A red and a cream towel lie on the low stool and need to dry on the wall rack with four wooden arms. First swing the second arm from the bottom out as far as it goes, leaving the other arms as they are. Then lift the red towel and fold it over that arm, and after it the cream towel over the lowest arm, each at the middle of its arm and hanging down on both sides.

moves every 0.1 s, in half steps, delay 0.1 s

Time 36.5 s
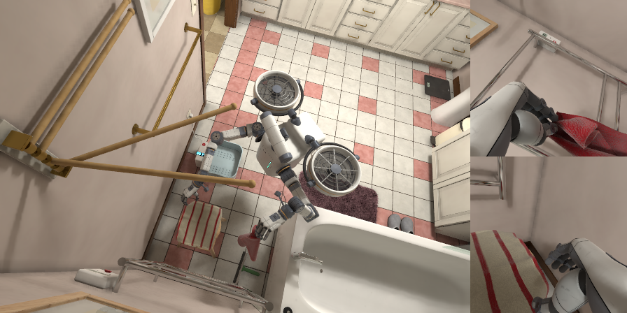C566 R460937354507591458410488459056t515511625i521582625m504582625r488583622l473585609e499885449 L549813288463574444581555519000t513460624i522446627m503448628r488452622l472451610e625844319

hold
hold
hold
hold
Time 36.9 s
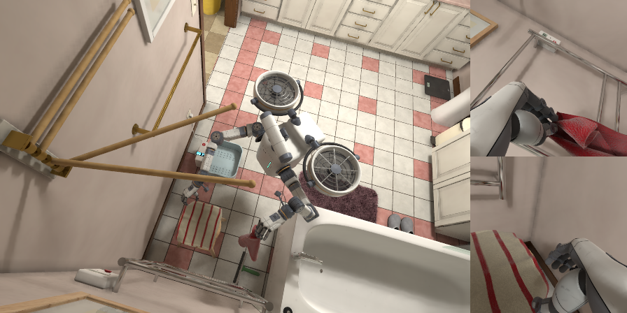C566 R460937354507591458410488459056t515511625i521582625m504582625r488583622l473585609e499885449 L549813288463574444581555519000t513460624i522446627m503448628r488452622l472451610e625844319

hold
hold
hold
hold
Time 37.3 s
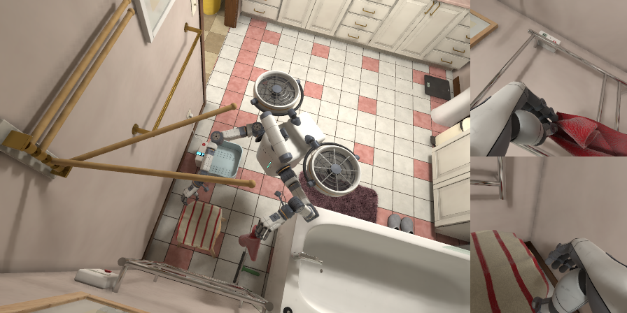C566 R460937354507591458410488459056t515511625i521582625m504582625r488583622l473585609e499885449 L549813288464574444581555519000t513460624i522446627m503448628r488452622l472451610e625844319

hold
hold
hold
R502510493
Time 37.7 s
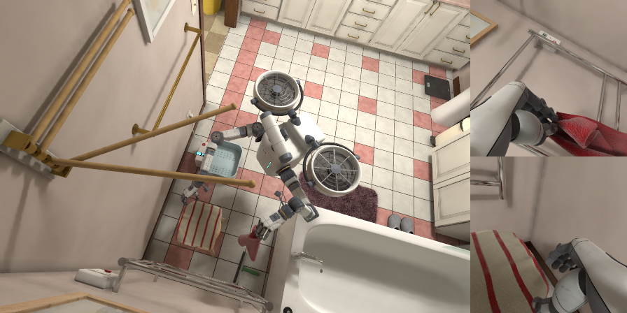C566 R460937354507591458410488459056t515511625i521582625m504582625r488583622l473585609e499885449 L549813288464574444581555519000t513460624i522446627m503448628r488452622l472451610e625844319

R504522486
R507538477502500499500
R509546472
R509546472503502500500
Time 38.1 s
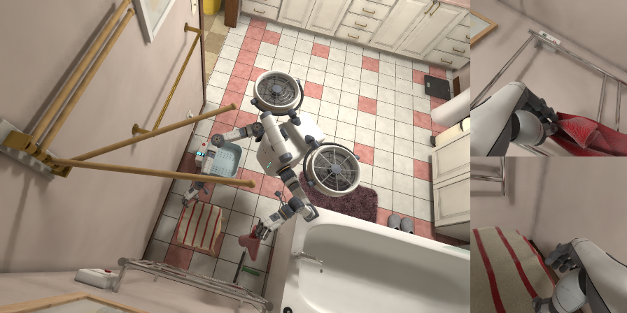C566 R461941351507591459410488458056t515511625i521582625m504582625r488583622l473585609e500887445 L549813288464574444581555519000t513460624i522446627m503448628r488452622l472451610e625844319

R507540477e517516463
R505532483e513510472
R501524489
R502518493
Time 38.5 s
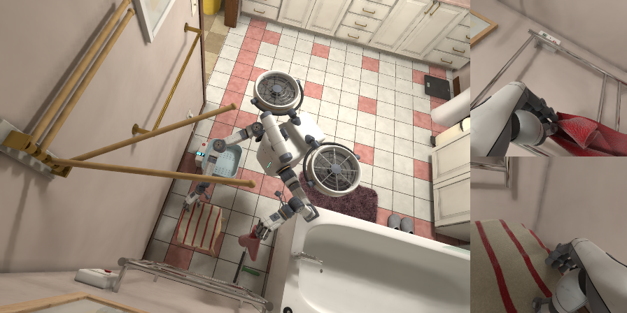C566 R463950346507591460409489459056t515511625i521582625m504582625r488583622l473585609e504891438 L549813288463574444581555519000t513460624i522446627m503448628r488452622l472451610e625844319

R502512493
R500506497
hold
R500500500
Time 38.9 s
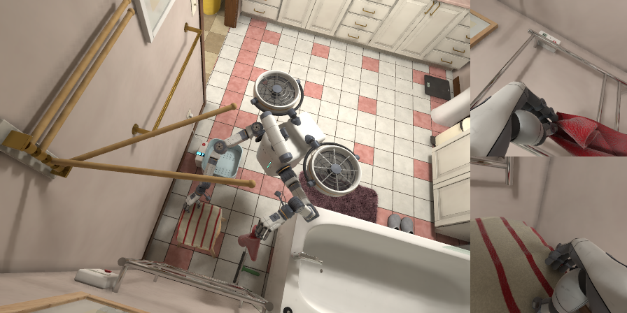C566 R463953345507591460409489459056t515511624i521582625m504582625r488583622l473585609e505892436 L549813288464574444581555519000t513460624i522446627m503448628r488452622l472451610e626844319

hold
hold
hold
hold
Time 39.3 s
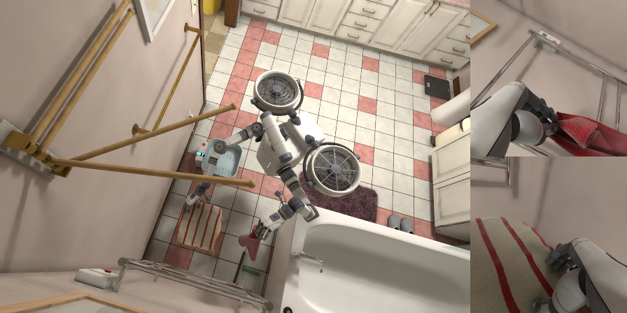C566 R463953345507591460409489459056t515511624i521582625m504582625r488583622l473585609e505892436 L549813288464574444581555519000t513460624i522446627m503448628r488452622l472451610e626844319

hold
R500504500
R500510500500498500500
R500514500
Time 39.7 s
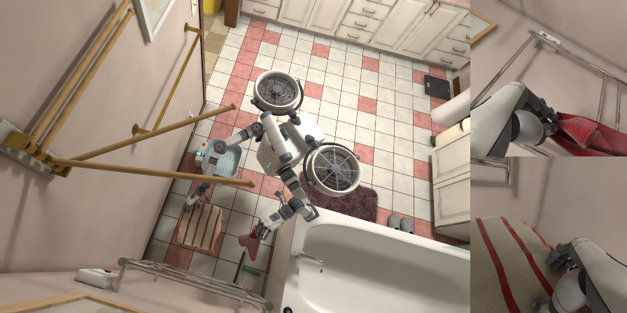C566 R463953345507591460409489459056t515511624i521582625m504582625r488583622l473585609e505893436 L549813288463574444581555519000t513460624i522446627m503448628r488452622l472451610e626844319

R498514501
R500500500t499501500
hold
hold
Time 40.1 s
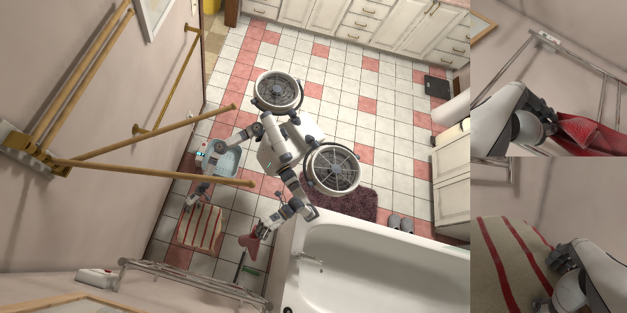C566 R463953345508591460410489458056t515511624i521582625m504582625r488583622l473585609e505893435 L549813288463574444581555519000t513460624i522446627m503448628r488452622l472451610e626844319

hold
hold
hold
hold
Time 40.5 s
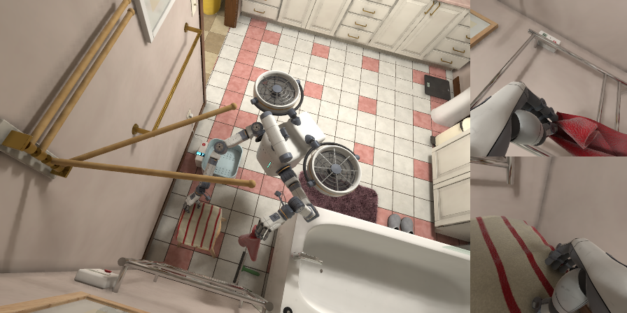C566 R463953344507591460410489458056t515511624i521582625m504582625r488583622l473585609e505893435 L549813288463574444581555519000t513460624i522446627m503448628r488452622l472451610e626844319

hold
hold
hold
hold
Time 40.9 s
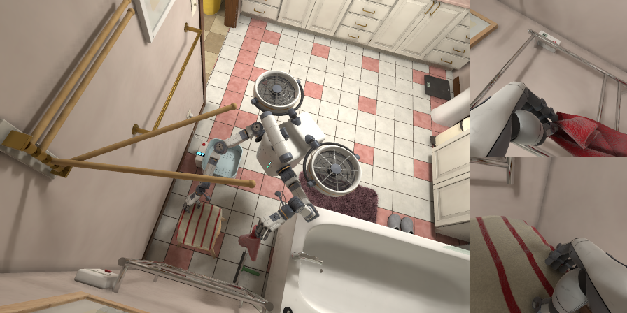C566 R463953345507591460410489458056t515511624i521582625m504582625r488583622l473585609e505893435 L549813288463574444581555519000t513460624i522446627m503448628r488452622l472451610e626844319

Rt500505500i500495500m500495500r500495500l500494500
R500504500
Ri500495500m500495500r500495500l500494500
R499504498t499504500i500495500m500495500r500495500l500494500
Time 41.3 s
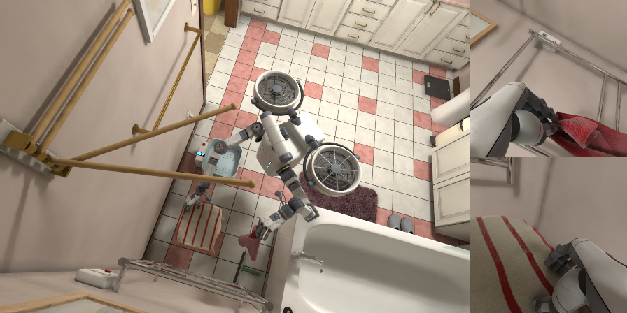C566 R463953345507591460410489458050t516514624i521579625m504579625r488579622l473580609e505893435 L549813288463574444581555519000t513460624i522446627m503448628r488452622l472451610e626844319

R499506498t499504500i500495500m500495500r500495500l500494500
Rt499504500i500495500m500495500r500495500l500495500
R502506499t499505500i500495500m500495500r500495500l500495500
Rt499505500i500495500m500495500r500495500l500495500
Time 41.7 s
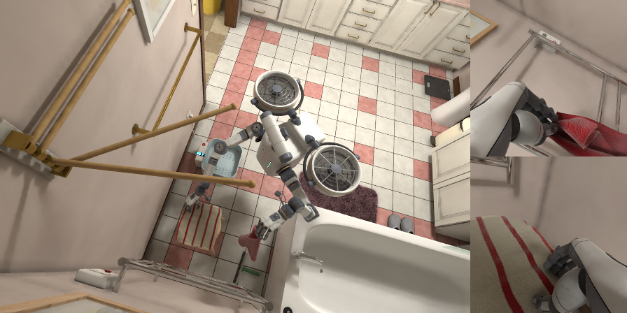C566 R463954344507591460410489458041t516516625i521572625m504572625r488573622l473573609e506893435 L549813288463574444581555519000t513460624i522446627m503448628r488452622l472451610e626844319

Rt499505500i500495500m500495500r500495500l500495500
Rt499506500i500495500m500495500r500495500l500495500
R500508500t499506500i500495500m500495500r500495500l500495500
Rt499506500i500495500m500494500r500495500l500495500
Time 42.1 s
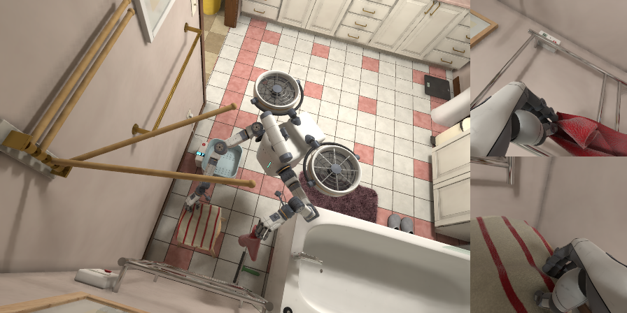C566 R463954344507591460410488458030t516521625i521566625m504567626r488568622l472566609e506893435 L550813288463574444581555519000t513460624i522446627m503448628r488452622l472451610e626844319

Rt499507500i500495500m500494500r500495500l500495500
Rt499507500i500495500m500494500r500495500l500495500
Rt499507499i500495500m500494499r499495500l500495500
R503510500t499507499i500495500m500494499r499495500l500495500
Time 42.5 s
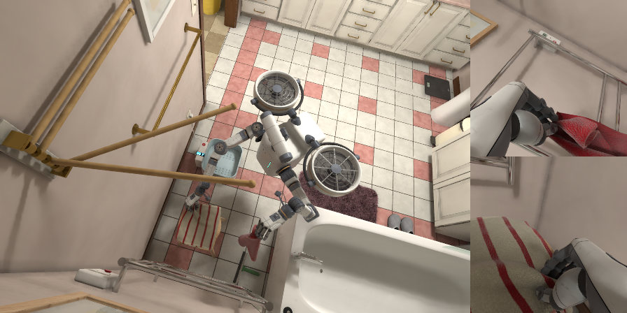C566 R463954344507591460410488458017t516528625i521559626m504560626r488563622l472560609e506893435 L550813288463574444581555519000t513460624i522446627m503448628r488452622l472451610e626844319

Rt499507500i500494500m500494500r500494500l500495500
Rt499506500i500494500m500495500r500497500l500495500
Rt499507499i500493499m500494499r500501500l500495500
Rt499504499i500492498m500493499l500495500
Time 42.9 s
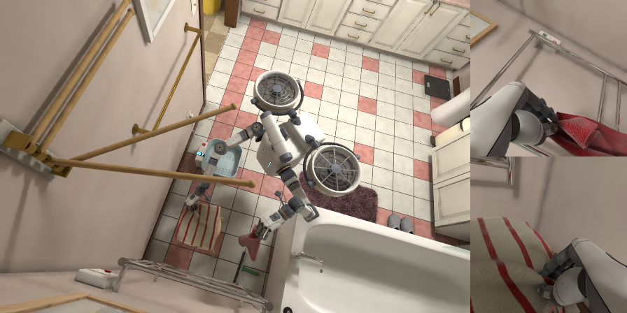C566 R463953344506591460410488458009t516531626i521555626m504556626r488559622l472554609e506893435 L550813288463574444581555519000t513460624i522446627m503448628r488452622l472451610e626844319

Ri500492498m500493499
Rt501519494i499491496m500495497r500499500
Rt503535486i498483493m501492495r500497499l501499500
Rt505547476i497477488m501488492r500496499
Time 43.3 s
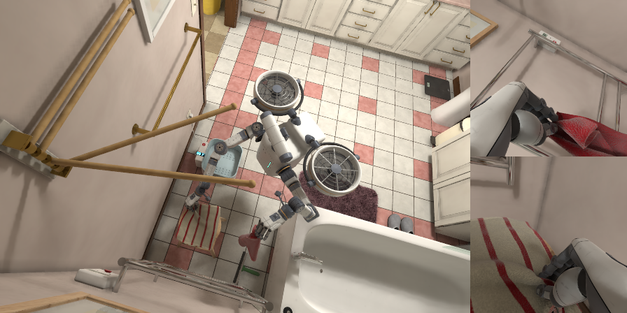C566 R463953344507591460410488458006t516531625i521552626m504553626r488559621l472550609e506893435 L550813288463574444581555519000t513460624i522446627m503448628r488452622l472451610e626844319

Rm501488493
R501508502r500497499
Ri499475488
Rm500487494
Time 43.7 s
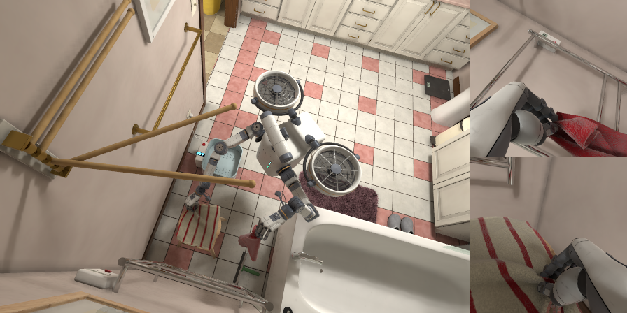C566 R463954344507591460410488458004t516534625i521553626m505553626r488555620l473549609e506893435 L550813288463574444581555519000t513460624i522446627m503448628r488452622l472451610e626844319

hold
hold
hold
hold
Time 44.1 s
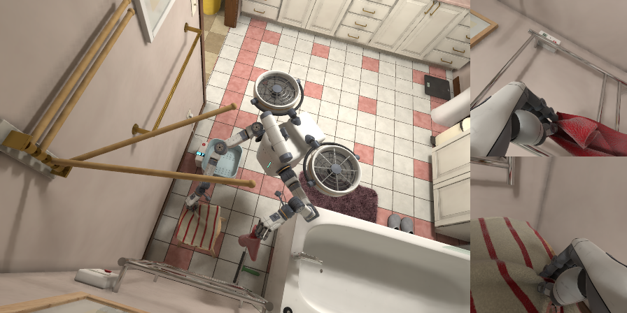C566 R463954344507591460410488458004t516534625i521553626m502553625r488554619l473549609e506893435 L550813288463574444581555519000t513460624i522446627m503448628r488452622l472451610e626844319

Rt505544477
R500498500500500500500
R504484499
R507466497500502503500i497474487
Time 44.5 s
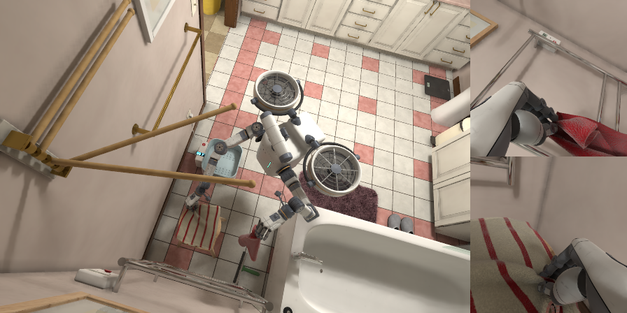C566 R463953344507591460410488458003t516535625i521553626m502553626r488554619l473549609e506893435 L549813288463574444581555519000t513460624i522446627m503448628r488452622l472451610e626844319

R512436493496502508500m503487493
R514412492495502509500
R512402490496500511500e482456519
R515402490496500511500e484452513
